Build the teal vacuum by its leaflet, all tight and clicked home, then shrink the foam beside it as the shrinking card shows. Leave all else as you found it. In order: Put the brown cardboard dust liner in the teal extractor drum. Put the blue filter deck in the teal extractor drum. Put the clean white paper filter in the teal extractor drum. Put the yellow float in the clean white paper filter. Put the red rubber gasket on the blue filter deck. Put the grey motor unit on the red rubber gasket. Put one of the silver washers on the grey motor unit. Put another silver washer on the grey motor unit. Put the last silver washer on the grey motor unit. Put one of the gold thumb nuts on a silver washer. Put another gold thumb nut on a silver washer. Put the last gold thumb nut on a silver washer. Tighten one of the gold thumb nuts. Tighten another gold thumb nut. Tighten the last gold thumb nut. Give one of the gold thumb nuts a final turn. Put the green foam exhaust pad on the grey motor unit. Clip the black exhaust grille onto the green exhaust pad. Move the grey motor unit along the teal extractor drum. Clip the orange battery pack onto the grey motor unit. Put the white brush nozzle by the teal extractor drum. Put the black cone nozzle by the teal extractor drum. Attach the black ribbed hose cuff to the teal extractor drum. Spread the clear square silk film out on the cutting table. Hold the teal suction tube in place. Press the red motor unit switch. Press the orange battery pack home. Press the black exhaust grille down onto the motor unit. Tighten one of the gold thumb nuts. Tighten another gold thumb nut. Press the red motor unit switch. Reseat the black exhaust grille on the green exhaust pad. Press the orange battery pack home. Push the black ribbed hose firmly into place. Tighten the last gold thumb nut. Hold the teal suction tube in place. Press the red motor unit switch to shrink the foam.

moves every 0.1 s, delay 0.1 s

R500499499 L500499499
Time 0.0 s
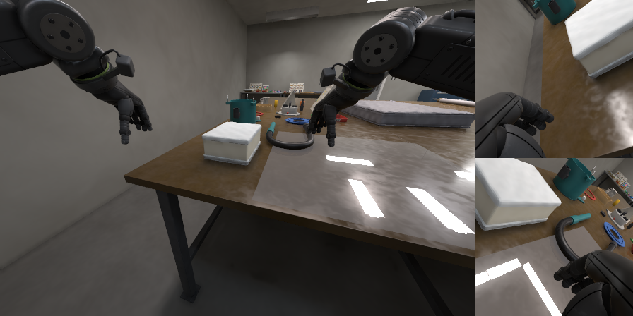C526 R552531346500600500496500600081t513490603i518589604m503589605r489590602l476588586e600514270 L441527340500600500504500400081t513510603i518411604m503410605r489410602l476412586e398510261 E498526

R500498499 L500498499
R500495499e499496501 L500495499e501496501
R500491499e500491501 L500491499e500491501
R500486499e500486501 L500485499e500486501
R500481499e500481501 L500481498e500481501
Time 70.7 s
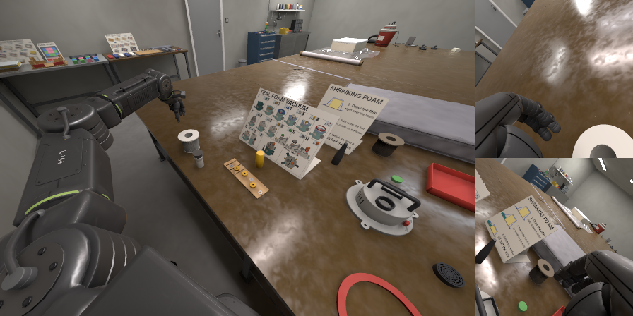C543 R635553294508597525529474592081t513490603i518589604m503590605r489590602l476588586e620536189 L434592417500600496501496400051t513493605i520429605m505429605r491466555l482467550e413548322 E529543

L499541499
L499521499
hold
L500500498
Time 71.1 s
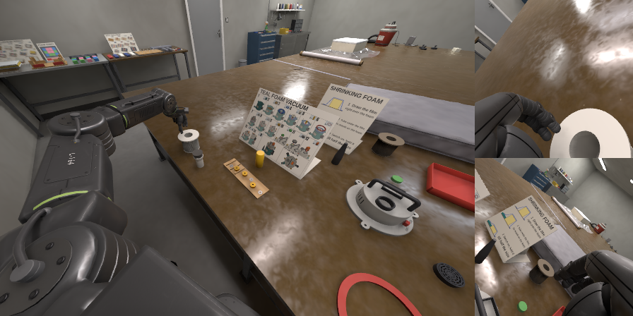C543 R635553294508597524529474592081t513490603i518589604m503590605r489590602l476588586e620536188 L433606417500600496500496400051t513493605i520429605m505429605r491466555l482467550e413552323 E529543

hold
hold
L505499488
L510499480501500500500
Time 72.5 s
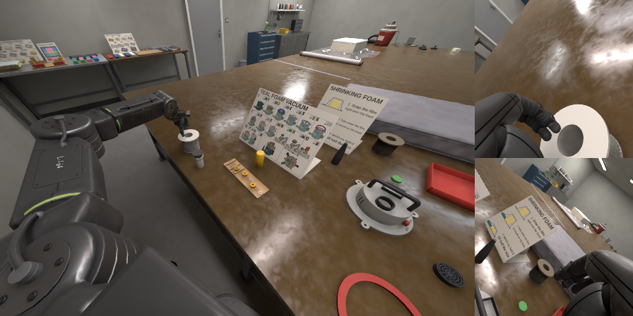C543 R635553294508597525529474592081t513490603i518589604m503590605r489590602l476588586e620536189 L436606411500600497500497400051t513493605i520429605m505429605r491466555l482467550e409552319 E529543

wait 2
L500511499
L499521499499499500500
L499526500
L500523500
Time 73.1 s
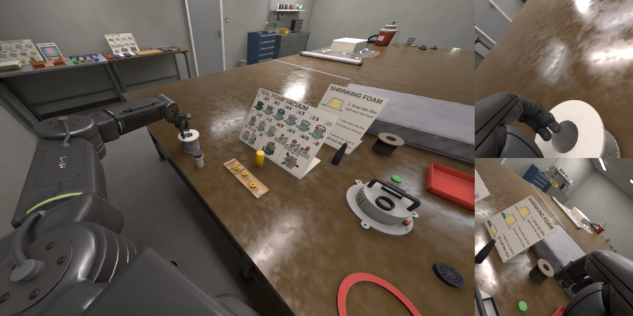C543 R635553294508597525529474592081t513490603i518589604m503590605r489590602l476588586e620536189 L436610411500600496501496400051t513493605i520429605m505429605r491466555l482467550e409553320 E529543

L500520499
L500517498
L499511498
hold
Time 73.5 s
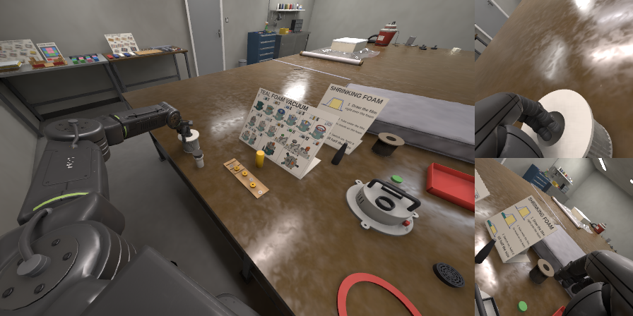C543 R635553294508597525529474592081t513490603i518589604m503590605r489590602l476588586e620536189 L436617411500600496501496400051t513493605i520429605m505429605r491466555l482467550e410555320 E529543

L500501499
hold
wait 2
Lt500495500i500505500m500505500
hold
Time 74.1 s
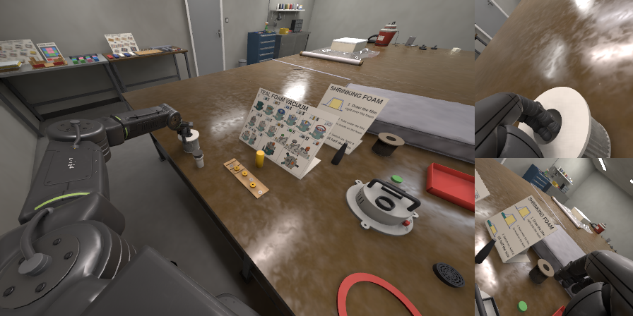C543 R635553294508597525529474592081t513490603i518589604m503590605r489590602l476588586e620536189 L436618411500600496501496400051t513492605i520429605m505429605r491466555l482467550e410555321 E529543

Lt500495500i500505500m500505500
Lt500496500i500505500m500505500
Lt500496500i500505500m500505500
Lt500496500i500504500m500505500
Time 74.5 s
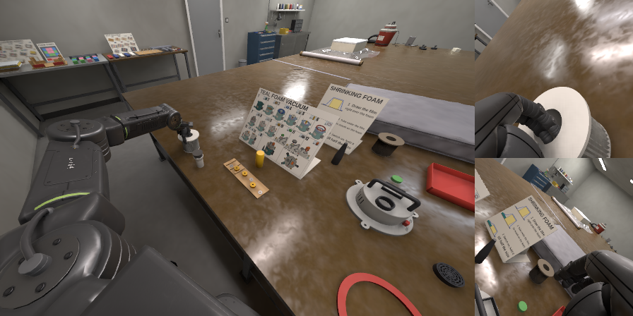C543 R635553294508597525529474592081t513490603i518589604m503590605r489590602l476588586e620536189 L436618411500600496501496400037t513486605i520437605m505436605r491466555l482467550e410555321 E529543

Lt500496500i500505500m500505500
Lt500496500i500504500m500505500
Lt500496500i500504500m500505500
Lt500498499i500501500m500501499
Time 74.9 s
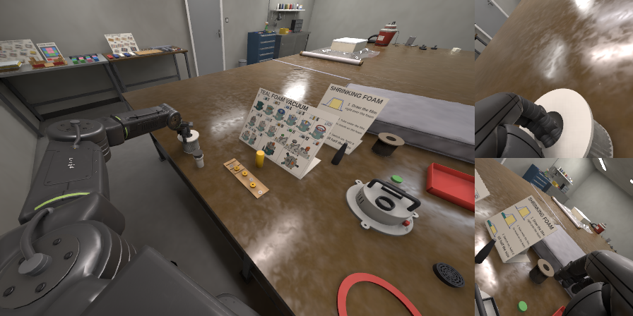C543 R635553294508597525529474592081t513490603i518589604m503590605r489590602l476588586e620536189 L436618411500600496501496400030t513483605i520440605m505441606r491466555l482467550e411555321 E529543

Lt500491498i500503499m500504498r500500499l500500499
Lt501485496i499506498m500506497r500500497l500500498
Lt501483496i499507498m500507497
Li499508498m500508497l501500498
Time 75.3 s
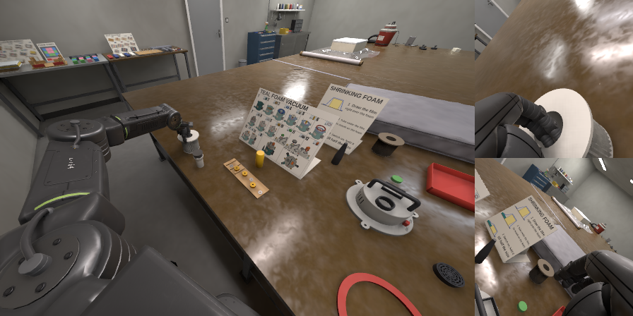C543 R635553294508597525529474592081t513490603i518589604m503590605r489590602l476588586e620536189 L436618411500600496501496400028t513482604i519441605m505441605r491466554l482467548e411555321 E529543

Lm499508498r500500498l501499498
Lr500500498
Lr500500498l500500498
hold
L500498499r500500498l500500498
L500494499
L500489499
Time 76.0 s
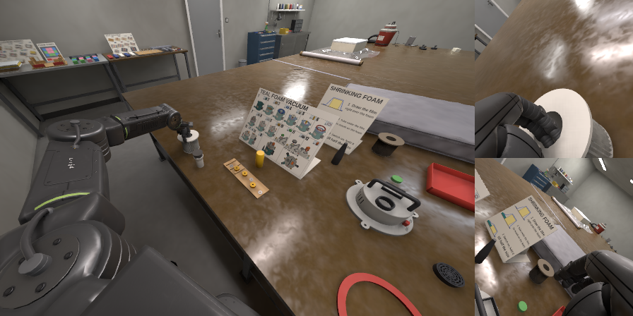C543 R635553294508597525529474592081t513490603i518589604m503590605r489590602l476588586e620536189 L436618411500600496501496400027t513481604i519441605m505442605r492466550l482466544e410555321 E529543

L500483499r500499498l500499499
L500478498
L500475498
L500474498
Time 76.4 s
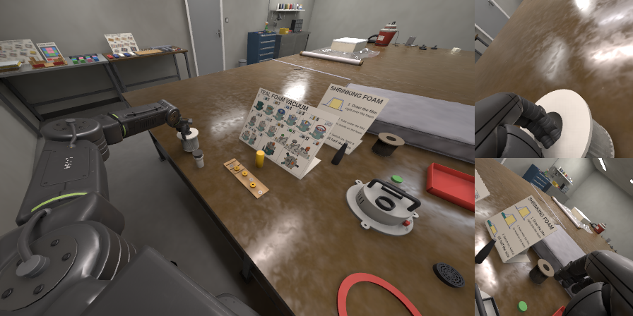C543 R635553294508597524529474592081t513490603i518589604m503590605r489590602l476588586e620536189 L436613411500600496501496400027t513481604i519441605m505442605r492466548l482465543e409554320 E529543

L500481499
hold
L500496499
hold
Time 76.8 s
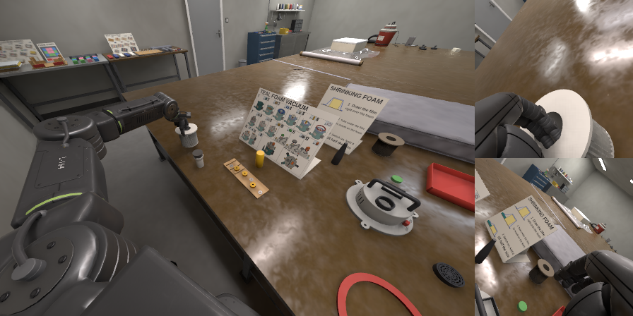C543 R635553294508597525529474592081t513490603i518589604m503590605r489590602l476588586e620536189 L436607411500600496501496400027t513481604i519441605m505442605r492465548l482465543e409553320 E529543

hold
L516483488500505500500e496492495
L532467476501509500500
L545457467501512500500
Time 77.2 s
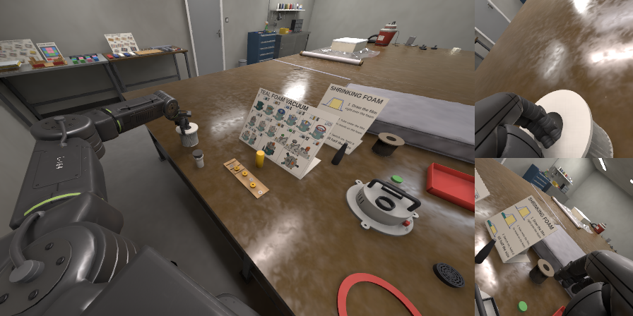C543 R635553294508597524529474592081t513490603i518589604m503590605r489590602l476588586e620536188 L439605409500600496499496400027t513481604i519441605m505442605r492465548l482465543e409552319 E529543

L549457463500512500500
L553463461500514500500
L556471459500515500500
L559478458500516500500
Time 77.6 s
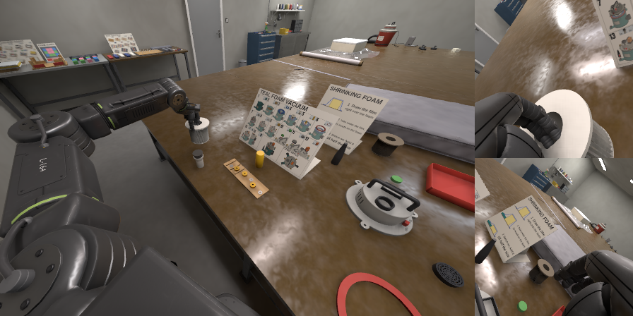C543 R635554294508597525529474592081t513490603i518589604m503590605r489590602l476588586e620536189 L455591398499600498484497401027t513481604i519441605m505442605r492465548l482465543e405549316 E529543

L561482457499516499500e508492506
L561485456499517499500e511490508
L561485455499517499500e514489510
L561486455500516500500e519489513
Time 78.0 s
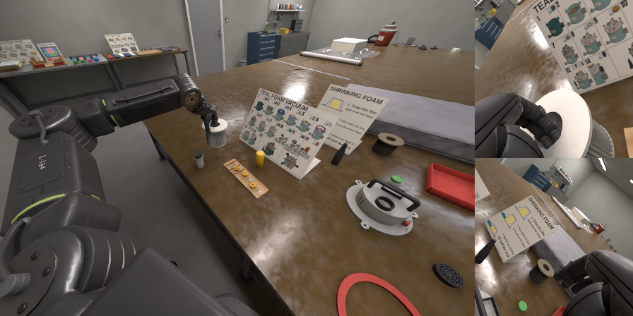C543 R635554294508597524529474592081t513490603i518589604m503590605r489590602l476588586e620536189 L476586383499600498465497406027t513481604i519441605m505442605r492465548l482465543e407547317 E529543

L561485456500516500500e523488515
L561486456500516500500e527486516
L561485456500517499500
L561486455499517499500
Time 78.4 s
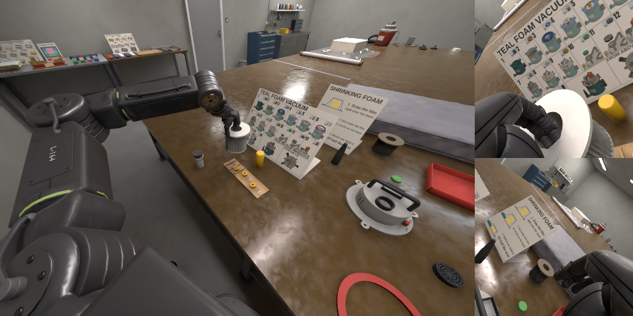C543 R635554294508597524529474592081t513490603i518589604m503590605r489590602l476588586e620536189 L497581369498600499449498414027t513481604i519441605m505442605r492465548l482465543e413543322 E529543

L560485456500516499500
L560486455500516499500
L560486456500516499500e545483514
L560486456500516500500e549482512
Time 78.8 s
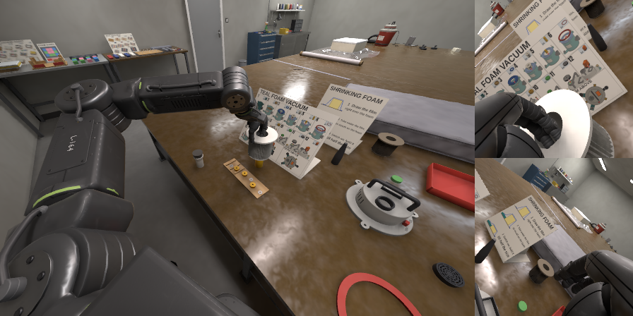C543 R635554294508597524529474592081t513490603i518589604m503590605r489590602l476588586e620536189 L520575352498600499431498427027t513481604i519441605m505442605r492465548l482465543e429537329 E529543

L560485456500516500500e552483510
L560485456500516499500e554485507
L560485456500516499500e555487504
L559485456500517499500e558487500
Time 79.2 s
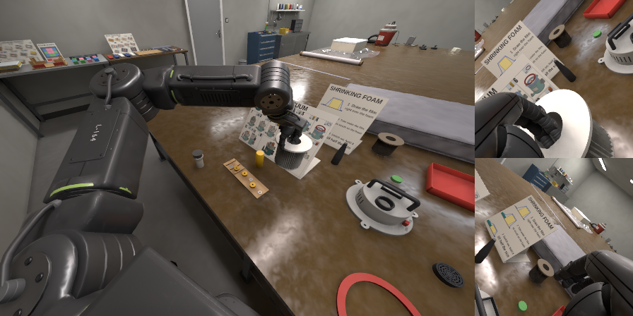C543 R635554294508597524529474592081t513490603i518589604m503590605r489590602l476588586e620536189 L541571338497600500419498442027t513481604i519441605m505442605r492465548l482465543e447531331 E529543

L559486456500517499500e558489497
L559486457500516499500e559490493
L559486457500516499500
L559485457500516499500
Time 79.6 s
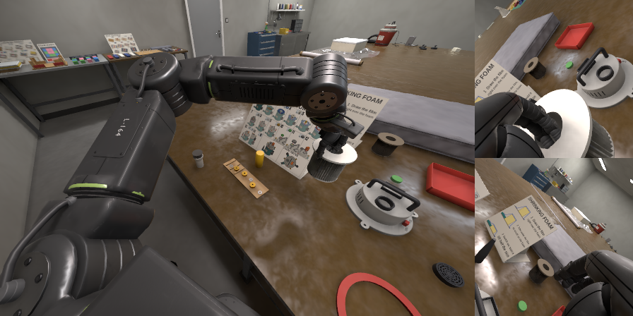C543 R635554294508597525529474592081t513490603i518589604m503590605r489590602l476588586e620536189 L559567325497600500410497456027t513481604i519441605m505442605r492465548l482465543e462527330 E529543

L559485457500516498500
L559485457500516498500e560498477
L559485457500516498500e560499472
L559485457500516499500e560500466
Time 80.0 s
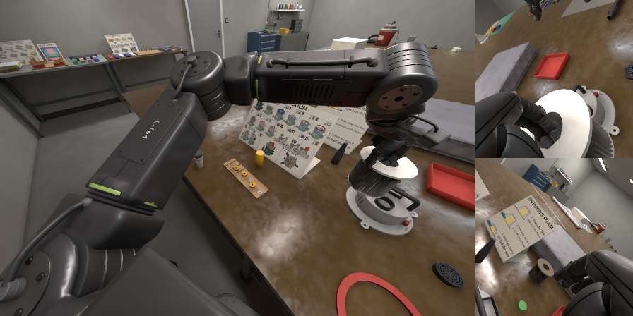C543 R635554294508597524529474592081t513490603i518589604m503590605r489590602l476588586e619536189 L580562310497600500403497474027t513481604i519441605m505442605r492465548l482465543e483526325 E529543

L556486459501515499500
L539491471501510498500
L519495484
L504497496500502498500
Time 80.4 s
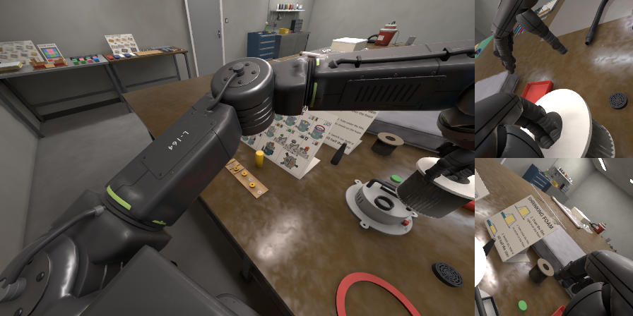C543 R635554294507597525529474592081t513490603i518589604m503590605r489590602l476588586e619536189 L597558298497600501401497489027t513481604i519441605m505442605r492465548l482465543e501526313 E529543

hold
hold
hold
B500499497
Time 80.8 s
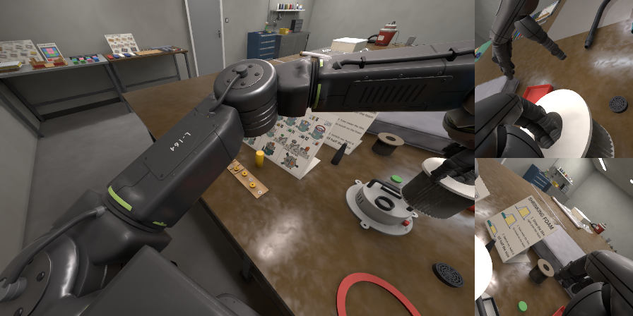C543 R635554294508597524529474592081t513490603i518589604m503590605r489590602l476588586e619536189 L598558298498600501400498491027t513481604i519441605m505442605r492465548l482465543e503527312 E529543

B500495489
B500490477
B499486465
L501500497 B499481454
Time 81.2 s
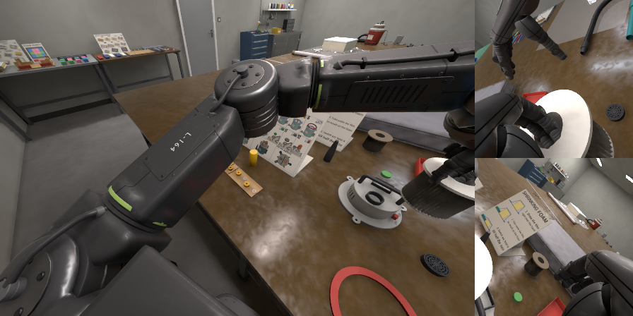C543 R635554293508597524529474592081t513490603i518589604m503590605r489590602l476588586e620536190 L598558297498600501400498491027t513481604i519441605m505442605r492465548l482465543e502527312 E529543

B499477444
B498473436
B497471430
B497470427
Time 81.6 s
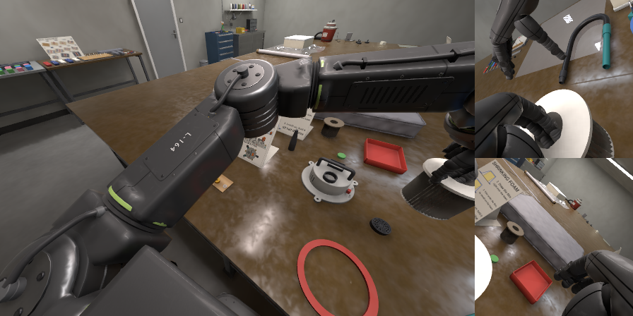C543 R635554293508597524529474592081t513490603i518589604m503590605r489590602l476588586e619536192 L598558297498600501400498491027t513481604i519441605m505442605r492465548l482465543e499527313 E529543

Lt500485496i500507498r500499499 B498469424
B498468424
B497469426
B497471430
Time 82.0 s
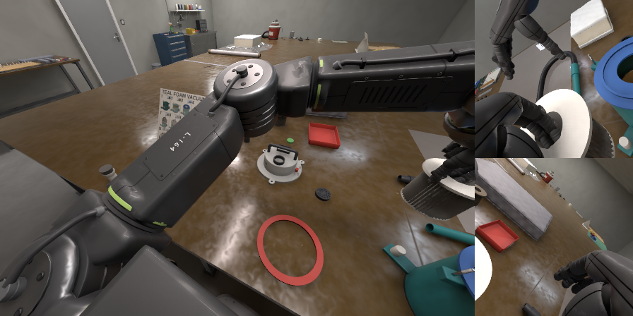C543 R635554294507597525529474592081t513490603i518589604m503590605r489590602l476588586e618536193 L598558297498600501400498491027t512481604i519441605m505442605r492465547l482465543e498527313 E529543

B498474436
B499477445
B499481454
B499486464
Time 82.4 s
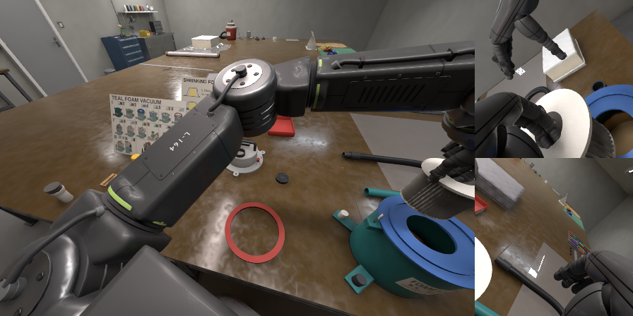C543 R634554294507597525529474592081t513490603i518589604m503590605r489590602l476588586e618536192 L597558298498600501400498491027t512481604i519441605m505442605r492465547l482465543e499527314 E529543

B499490476
B500495489
hold
hold
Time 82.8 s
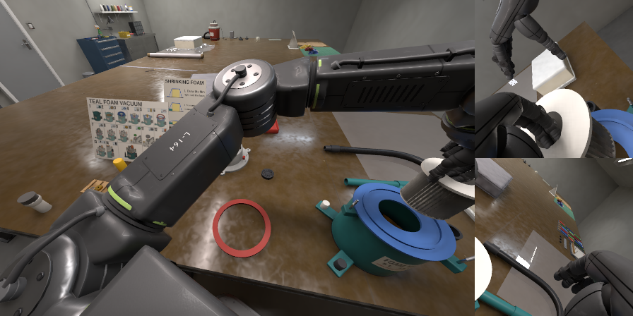C543 R634554294507597525529474592081t513490603i518589604m503590605r489590602l476588586e619536190 L597558298498600501400498491027t512481604i519441605m505442605r492465547l482465543e502527313 E529543

hold
hold
hold
E496500
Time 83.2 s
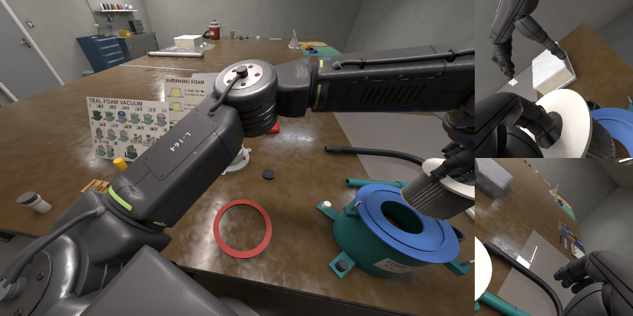C543 R635554294508597525529474592081t513490603i518589604m503590605r489590602l476588586e619536189 L598558297498600501400498491027t512481604i519441605m505442605r492465547l482465543e503527312 E529543

Lt502485497i500507499m500508497r500499500 E476500
E445500
E413500
E393500
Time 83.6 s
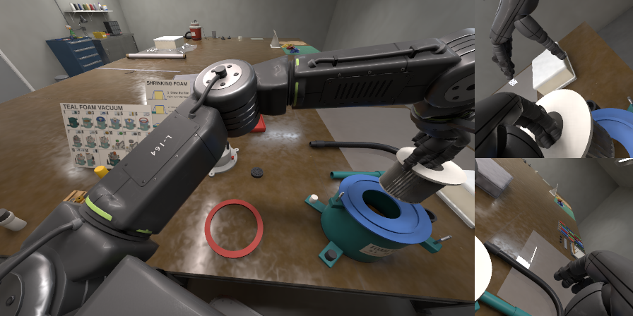C543 R625554312504597525516474595081t513490603i518589604m503590605r489590602l476588586e624536205 L588558310498600501403498477027t513481604i520441605m505442605r492464547l482465543e492527312 E522543

E393500
E413500
E447500
hold
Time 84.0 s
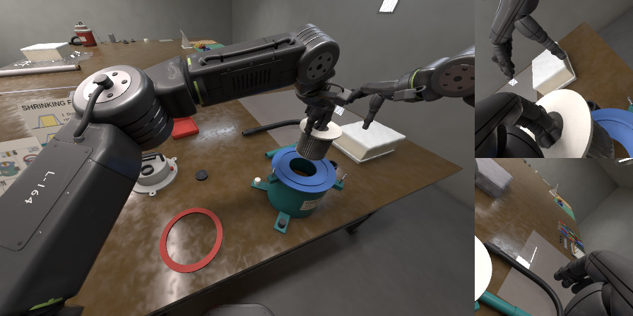C543 R579554356493597525475474593081t513490603i518589604m503590605r489590602l476588586e622536259 L546558340498600500421498439027t513481604i520441605m505442605r492464547l482465543e457527301 E497543

hold
hold
hold
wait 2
L498513498
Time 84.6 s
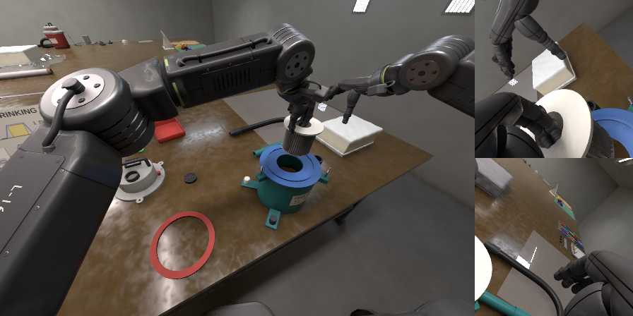C543 R572554360492597524470474592081t513490603i518589604m503590605r489590602l476588586e620536266 L540558342498600500424498435027t513481604i520441605m505442605r492464547l482465543e454527299 E494543

L497526498
L497535498
L497534498
L498523498
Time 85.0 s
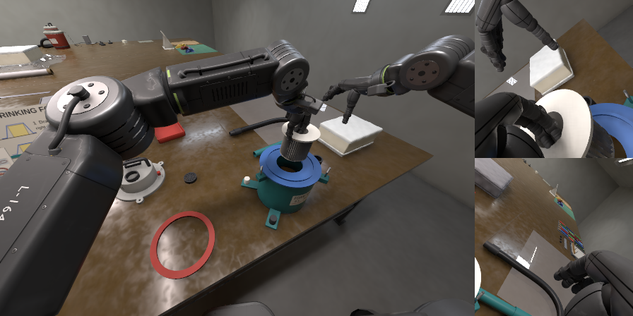C543 R572554360492597524470474592081t513490603i518589604m503590605r489590602l476588586e620536266 L539565342498600500425498434027t513481604i520441605m505442605r492464547l482465543e452530300 E494543

hold
L499503498500499499500
hold
L499499498
